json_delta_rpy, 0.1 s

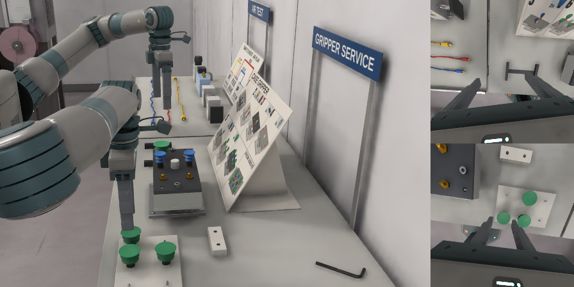R 430 -189 81, 0 0 -100, 9 -100 0, 54. L 467 399 163, -1 0 -100, 30 -95 0, 127. Base. Camera 570 -1010 584, 5 92 -38, 100 -5 1

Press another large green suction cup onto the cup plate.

{"right": {"position": {"x": 0.1, "y": 0.5, "z": 0.1}}}
